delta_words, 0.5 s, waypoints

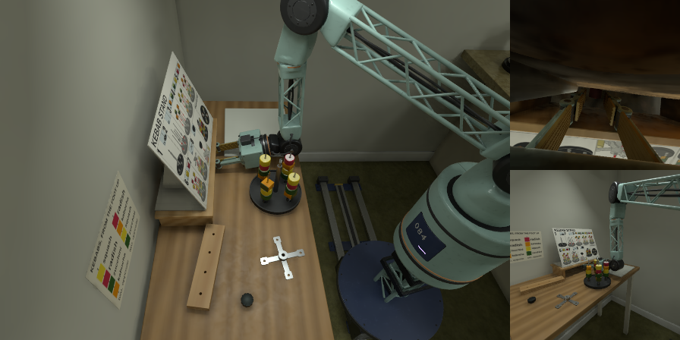R -165 848 753, -97 23 -8, 8 -1 -100, 47. Base. Camera 874, 4 77 64, 100 -5 0

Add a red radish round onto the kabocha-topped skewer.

R left 2 near 1 tipaway 1 close 40 B500500500
